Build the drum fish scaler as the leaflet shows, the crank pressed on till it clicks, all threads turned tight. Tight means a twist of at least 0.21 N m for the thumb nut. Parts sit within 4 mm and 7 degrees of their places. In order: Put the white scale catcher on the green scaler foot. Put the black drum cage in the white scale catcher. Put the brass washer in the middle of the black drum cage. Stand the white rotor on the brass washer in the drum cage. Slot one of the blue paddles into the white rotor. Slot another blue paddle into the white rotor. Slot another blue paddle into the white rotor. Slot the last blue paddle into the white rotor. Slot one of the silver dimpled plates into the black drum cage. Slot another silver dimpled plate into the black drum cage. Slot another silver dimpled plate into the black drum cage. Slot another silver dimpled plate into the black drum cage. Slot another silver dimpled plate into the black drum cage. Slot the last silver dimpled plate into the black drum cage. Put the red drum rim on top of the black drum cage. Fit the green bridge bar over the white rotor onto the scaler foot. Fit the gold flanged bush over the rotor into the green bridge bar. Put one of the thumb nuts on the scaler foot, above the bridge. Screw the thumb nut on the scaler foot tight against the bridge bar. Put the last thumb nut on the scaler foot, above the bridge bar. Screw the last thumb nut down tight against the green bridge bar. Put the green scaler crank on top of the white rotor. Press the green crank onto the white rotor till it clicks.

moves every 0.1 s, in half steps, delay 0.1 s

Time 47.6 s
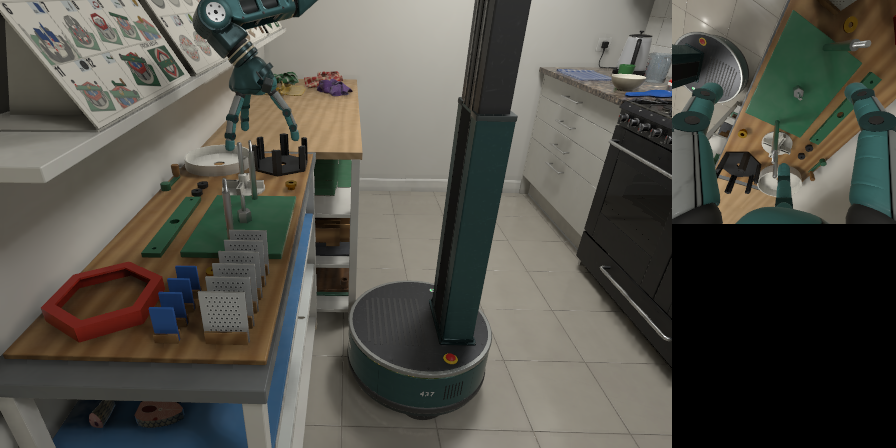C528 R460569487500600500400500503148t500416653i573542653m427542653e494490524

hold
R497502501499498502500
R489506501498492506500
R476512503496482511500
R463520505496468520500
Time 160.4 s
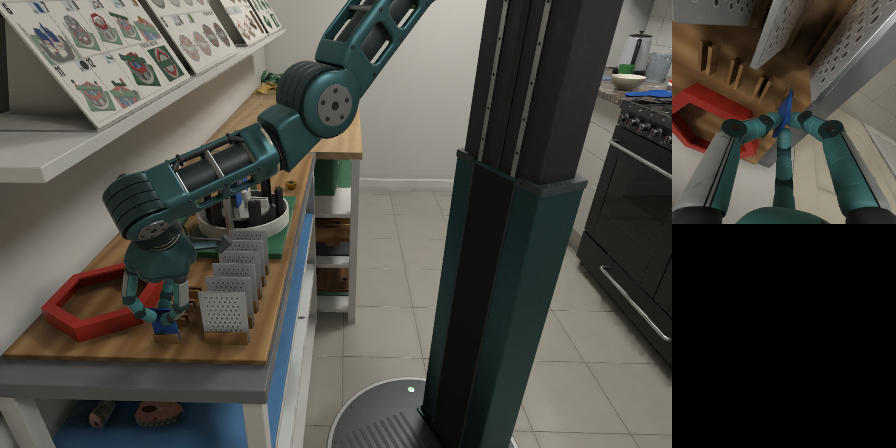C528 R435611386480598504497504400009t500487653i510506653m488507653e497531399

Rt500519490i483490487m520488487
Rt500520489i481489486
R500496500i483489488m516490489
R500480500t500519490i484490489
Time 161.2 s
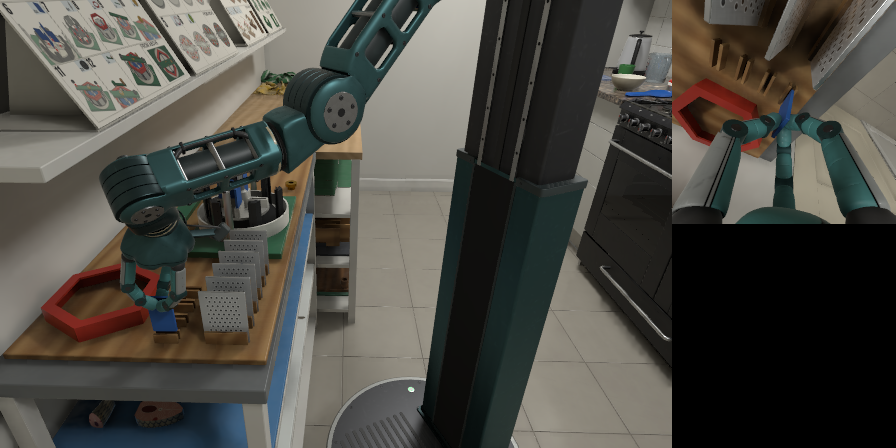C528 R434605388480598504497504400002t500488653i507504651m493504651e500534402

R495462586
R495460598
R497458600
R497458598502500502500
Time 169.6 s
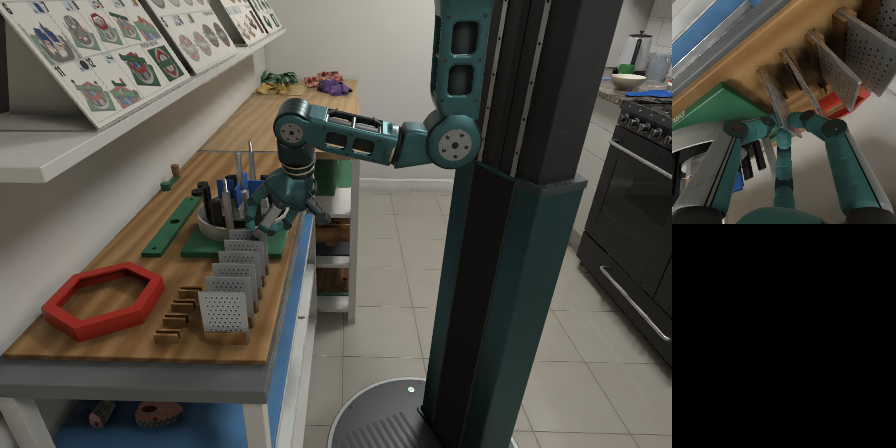C528 R465604439441581495429445456008t500490653i512507653m489506652e552553431

Rt500505499m504498500
Rm504498500
Rm505497500
Rt500509495i489493494m510494494
R500496500t500516490i479488487m519489486
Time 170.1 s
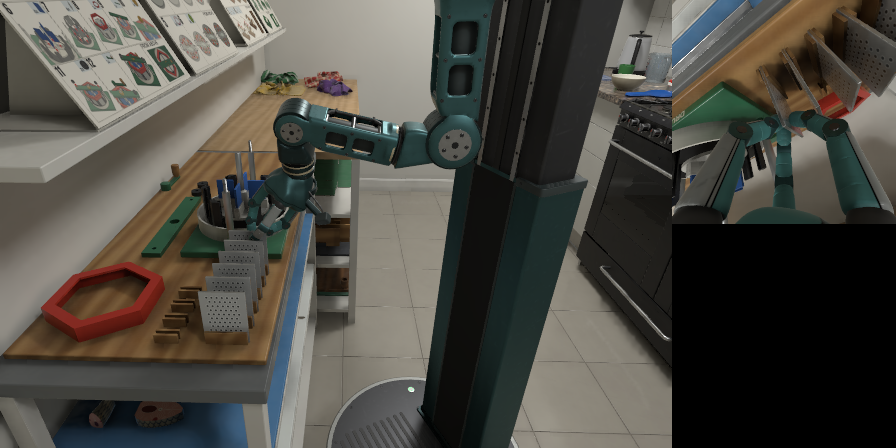C528 R465604439441581495429445456004t500493653i514508653m493504653e552553431

R500480500t500522485i473484480m525486478
R498464500500498500500i475485481
R492456502500496500500t500521487i475486482m524486480
R482452504500492500500
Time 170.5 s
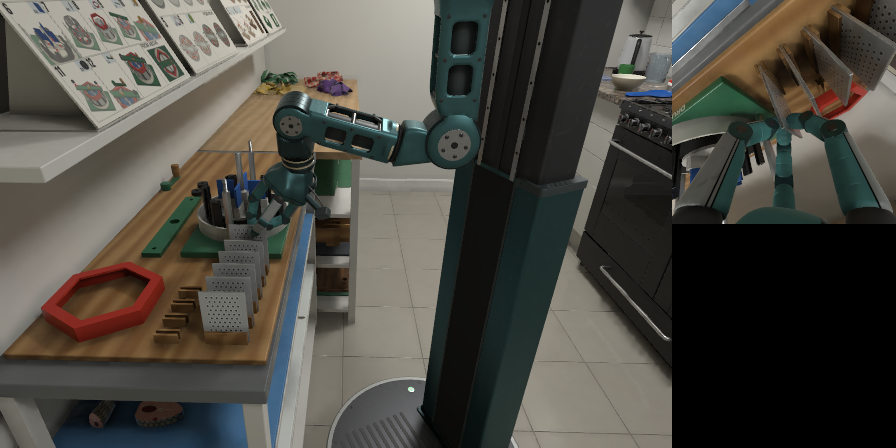C528 R465600439441581495429445456000t500494652i510506651m494503652e552553431

R460446511502482502500
R442442517504474504500
R432438523504470506500
R430438525502468506500
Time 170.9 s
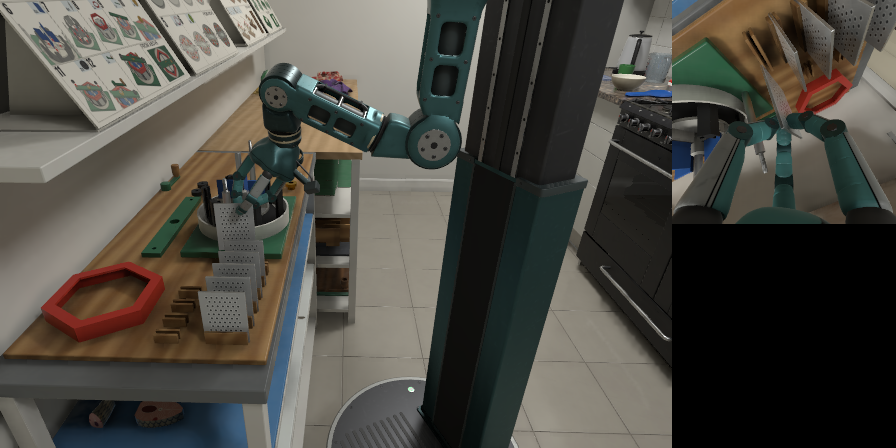C528 R457588440441580489436445447000t500494652i510506651m494503652e542553431

R438448527502470504500
R452458529502476502500
R462466530502480502500
R464472534502480502500
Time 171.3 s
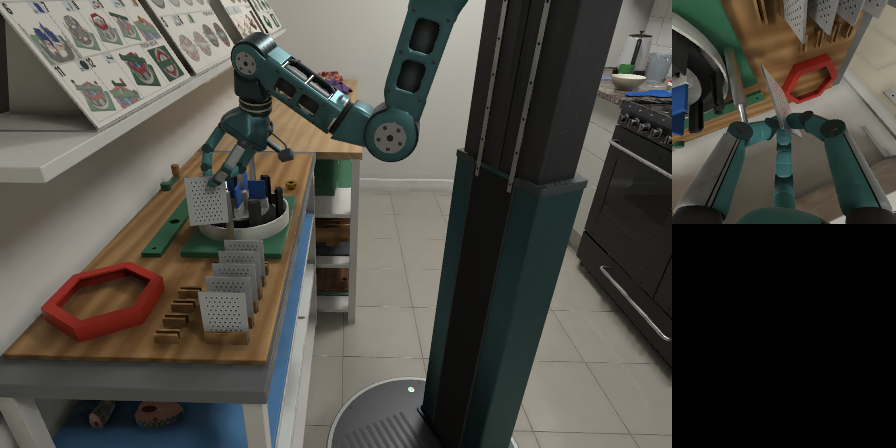C528 R444577446443579477450444434000t500494652i510506651m494503652e527551435

R469478538502480502500
R473480544502480502500
R477480562504476500500
R479482578504472498500
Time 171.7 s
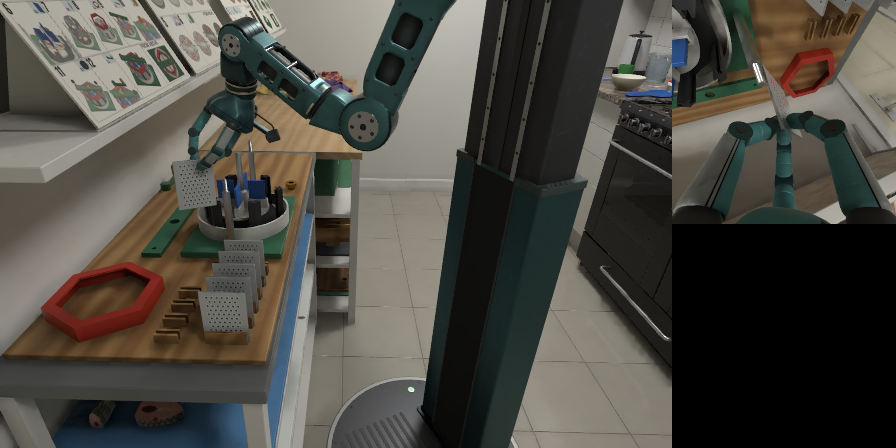C528 R437572454446578469462445426000t500494652i510506651m494503652e517548440

R483486592502468498500
R487490600502468498500
R491496598504470498500
R495504588502472498500
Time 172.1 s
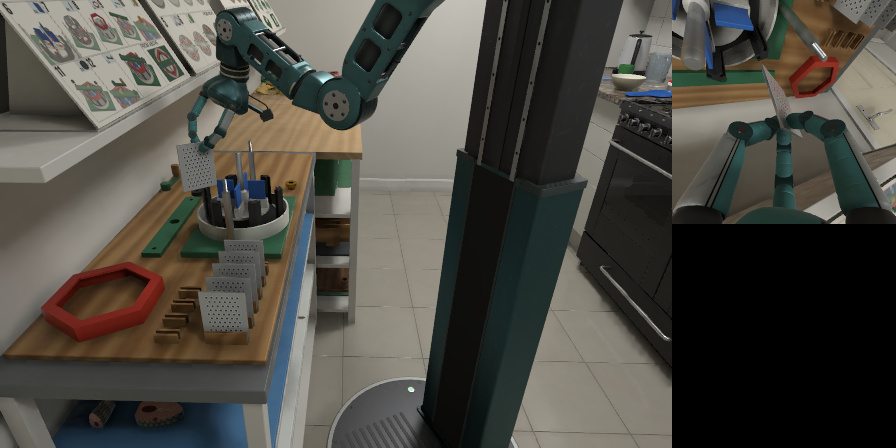C528 R434569475457580458481447418000t500494652i510506651m494503652e506539456

R497510572502478498500
R499512562502482498500
R499518560500482500500
R499524562500480500500
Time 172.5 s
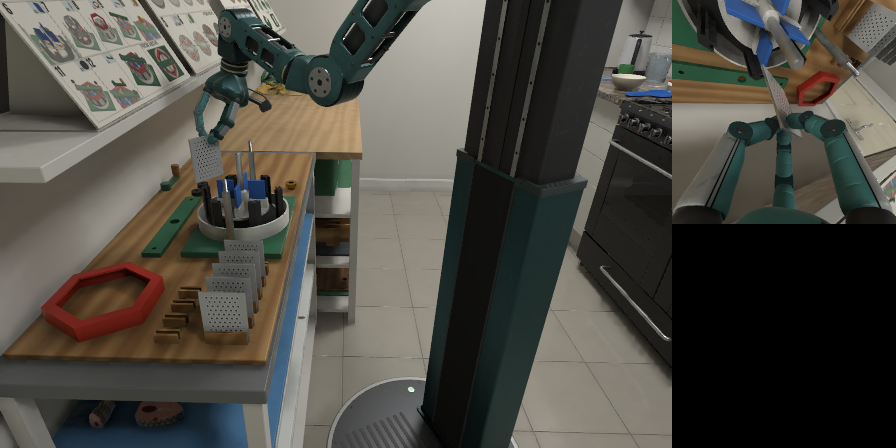C528 R433571489465581452493447415000t500494652i510506651m494503652e503534464

R499524556500484498500
R499518544500488500500
R500510524502494500500
hold
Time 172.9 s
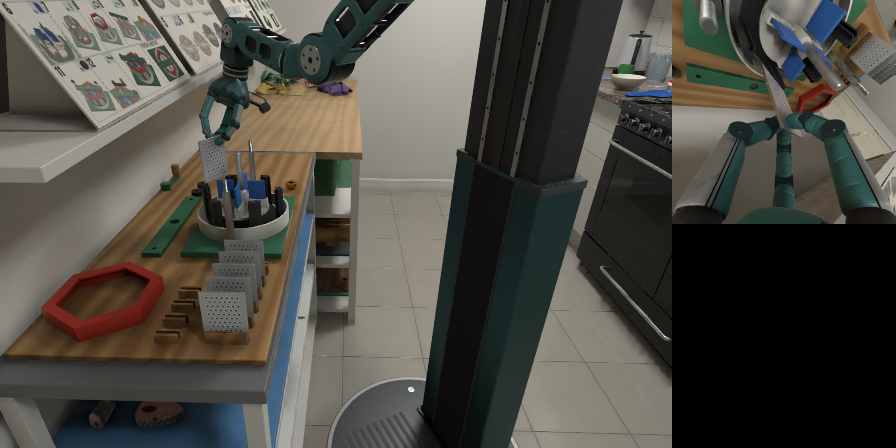C528 R433576501472580447504446416000t500494652i510506651m494503652e499526473

hold
hold
hold
hold
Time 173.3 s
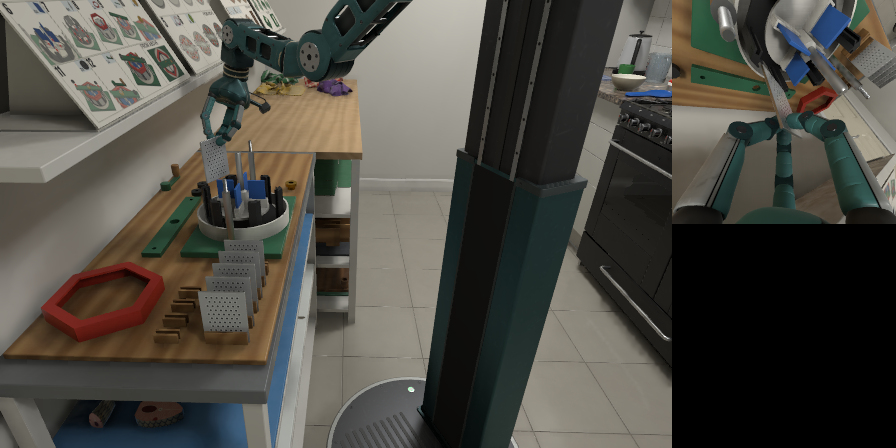C528 R433576502472581448504447415000t500494652i510506651m494503652e499525473

R500502500500498504500
R500504500502498506500
R500504498502500506500
R500504498
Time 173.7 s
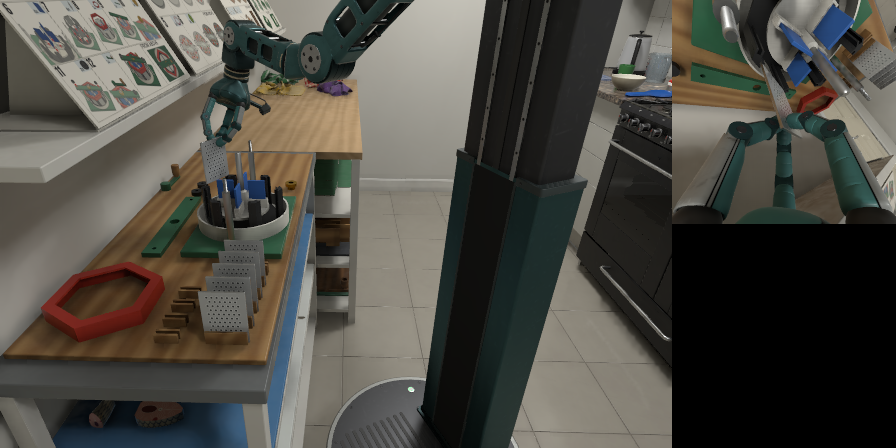C528 R433577502471581448506448415000t500494652i510506651m494503652e500526473

R500508500
R500508502
R500508500
R500508500
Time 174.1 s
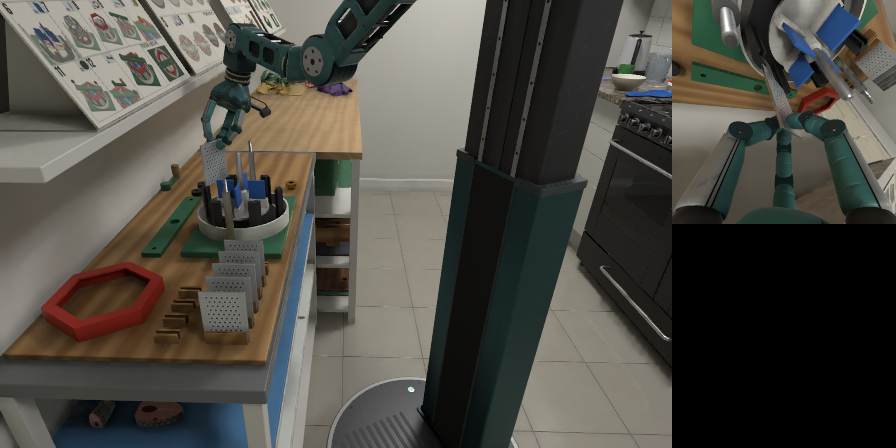C528 R433578502470580449507448415000t500494652i510506651m494503652e500527472

hold
R500502500
hold
hold
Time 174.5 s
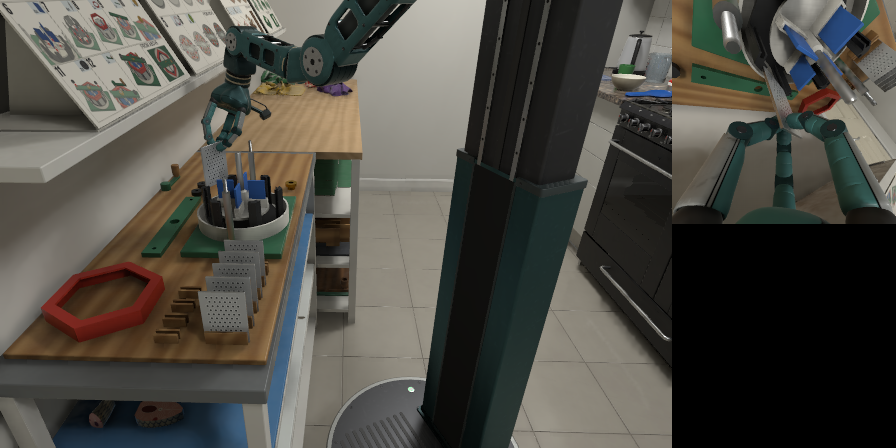C528 R433580502470580449507448415000t500494652i510506651m494503652e500527472

hold
R502502498
R502514498
R502524500
R500530500
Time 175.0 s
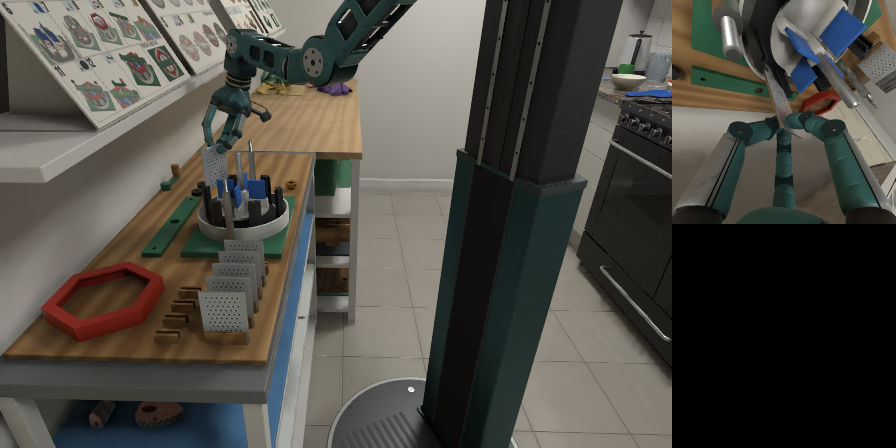C528 R433582502470580448507448415000t500494652i510506651m494503652e501528472

R500534500
R500536500
R500538500
R500538500502500500500
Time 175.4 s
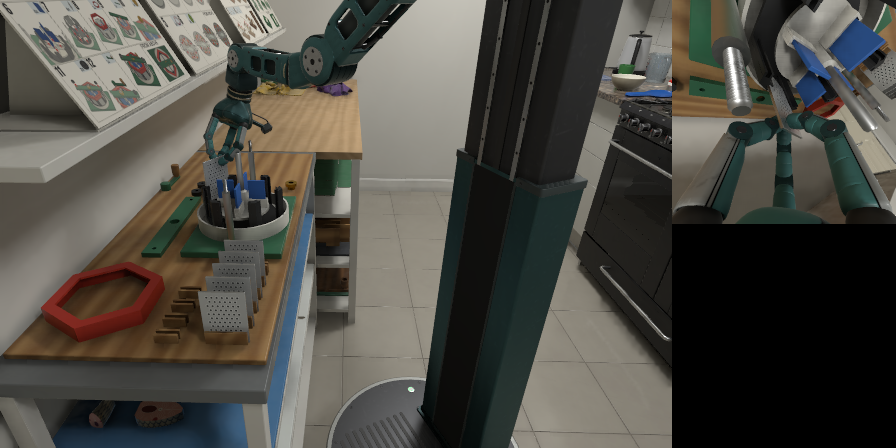C528 R433589502470580448507448415000t500494652i510506651m494503652e500527472

R500538500
R500528500
R500516500
hold
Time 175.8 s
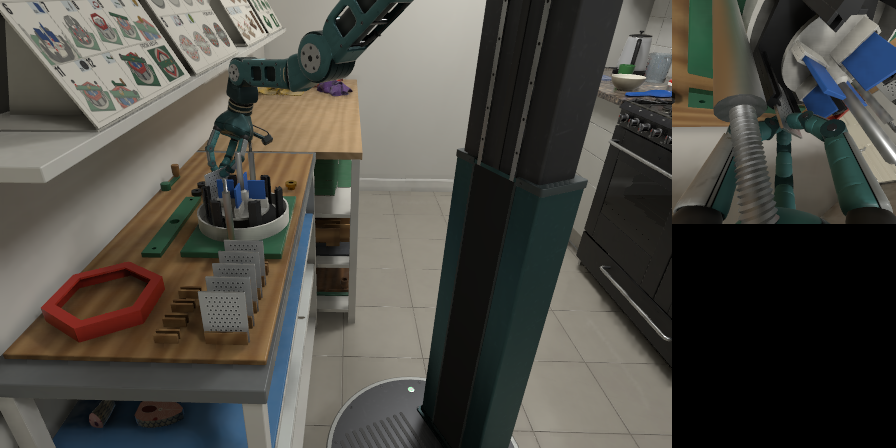C528 R433596502470581449507448415000t500494652i510506651m494503652e499526473

hold
Rt500516490i481489487m518489486
Rt500506497i493496496m507496496
Rt500499500i501500500m499500500
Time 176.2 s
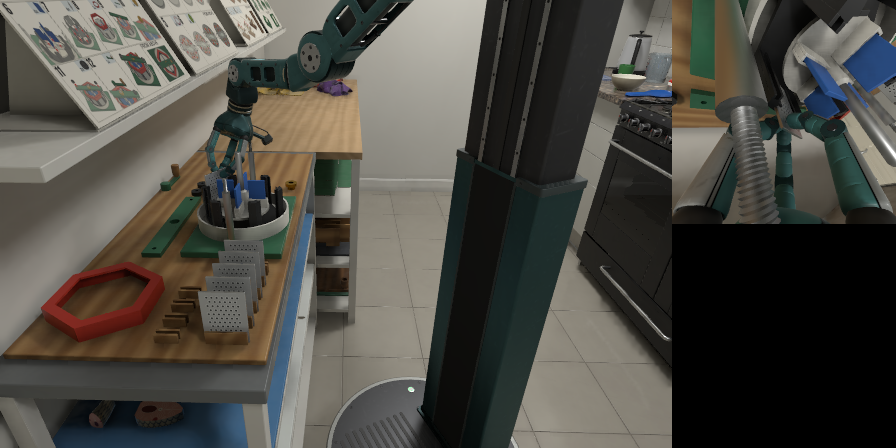C528 R433596502470581450506449414000t500494652i510506651m494503652e499526473

R502504498t500499500
Rt500498500i501501500m499501500
Rt500498499i501501499m499501499
Rt500493500i504502500m495503500
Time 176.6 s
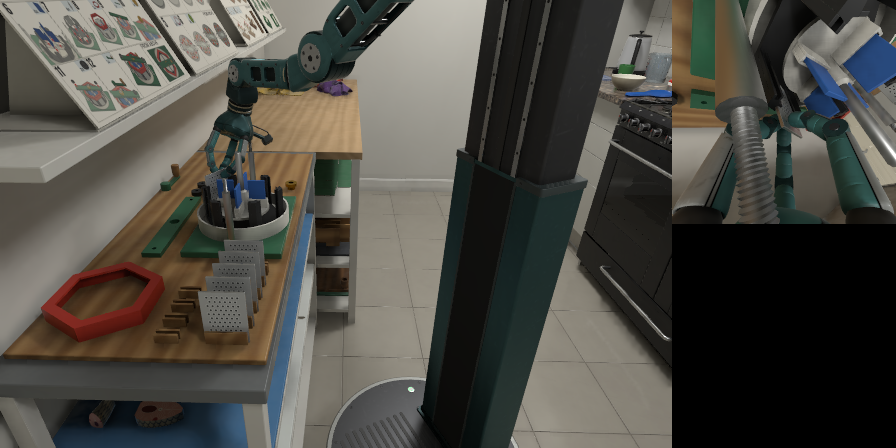C528 R433596502470581450506449414005t500491653i513507652m492505652e499526473

R500500498t500488500i511506500m490506500
R500484498t500489500i509505500m490506500
R500464496t500493500i505503500m493504500
R498446490502496500500i500500501
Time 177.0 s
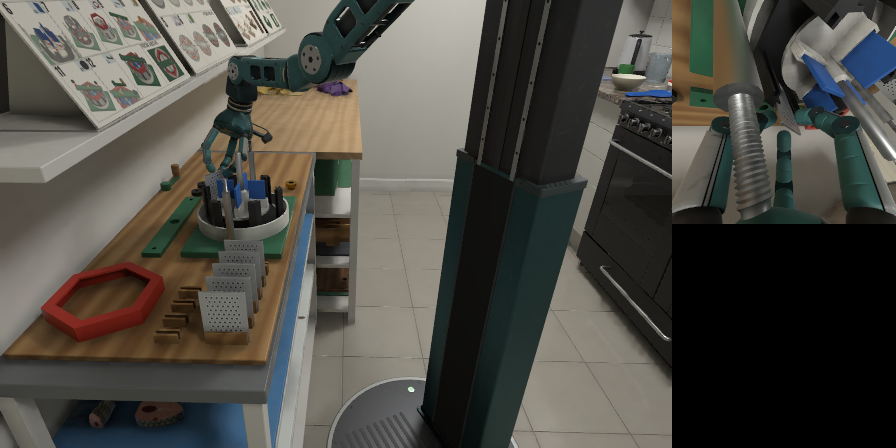C528 R433594502470581450506449414026t500480652i521512652m483510652e499526472

R496442476506494500500i497499501
R493450454510490502500
R491462436512486502500
R493470426514482502500
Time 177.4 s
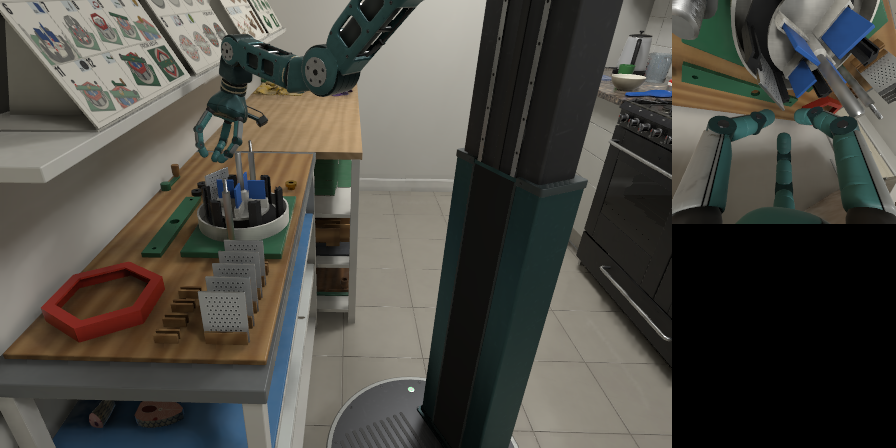C528 R432583495472584453512454412027t500478652i520511653m481511652e501531467

R497474424516482504500
R505476414518480504500
R511478404520476506500
R517484398520474506500
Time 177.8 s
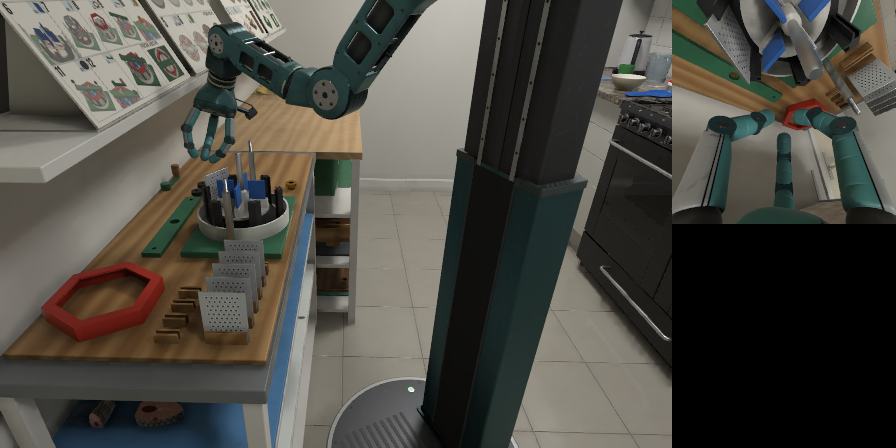C528 R432577475476590463528470409027t500478652i519511653m481511652e506541451

R521492398520474506500
R523498410520476504500
R525504426516476504500
R527510438514478504500
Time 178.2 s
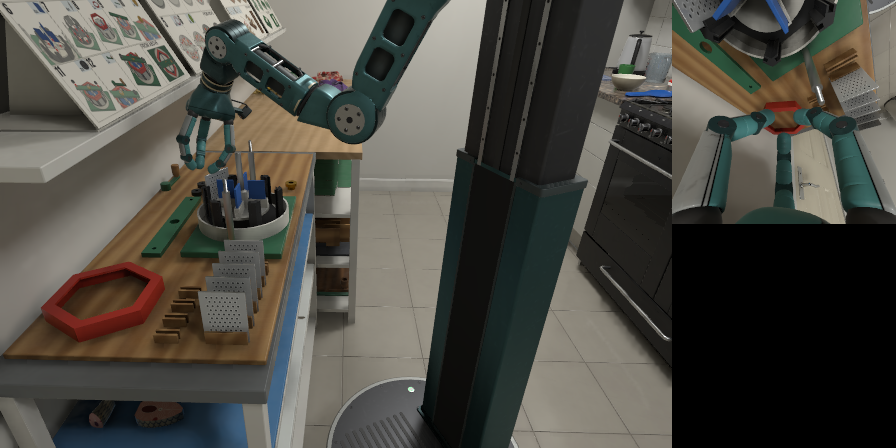C528 R437576457479594472543483411027t500478652i519511653m481511652e513546442

R531518444514478504500
R541528443516476506500
R551538439520470506500
R561548437522466506500
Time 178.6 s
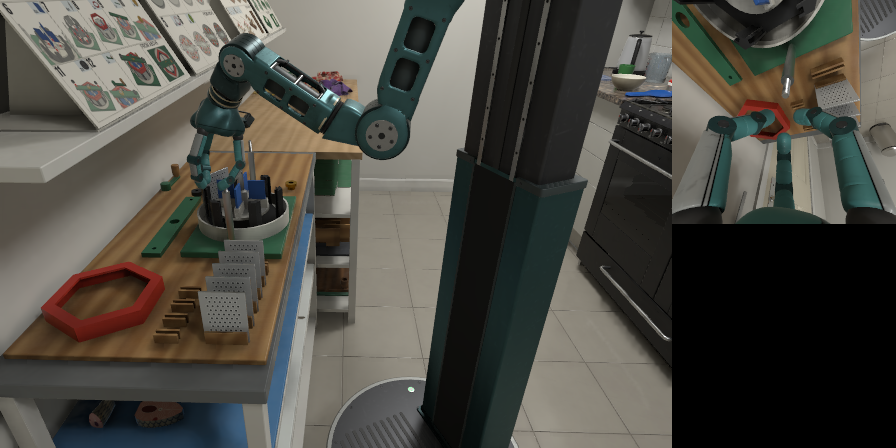C528 R445581445480596480559496419027t500478652i519511653m481511652e524550435

R567554439520466506500
R565554447518468506500
R559548455518470504500
R548540465514474502500
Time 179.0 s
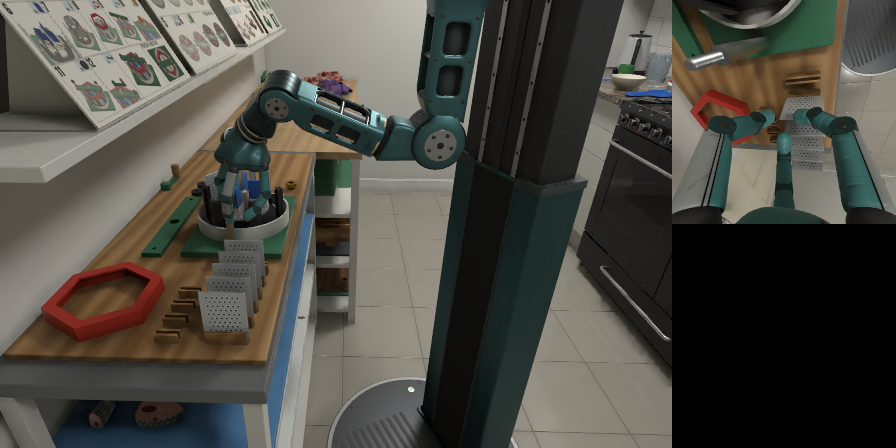C528 R458592433480597491577510437027t500478652i519511653m481511652e545553431

R534530476508482502500
R516516486502490502500
hold
R500500500500500500500
